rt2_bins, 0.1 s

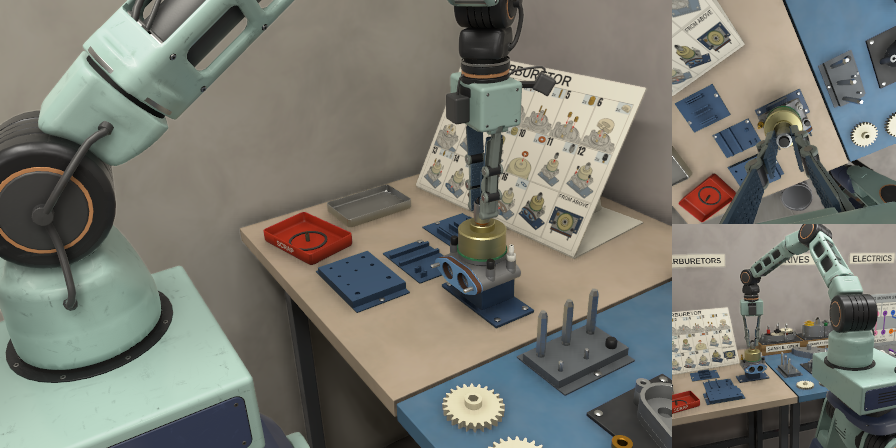R 165 -559 177, 0 1 -100, -98 18 0, 23. Base. Camera -539 -2 610, 81 -37 -46, -45 -89 -9

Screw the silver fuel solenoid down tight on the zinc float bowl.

0 128 128 128 128 128 122 230 128 128 128
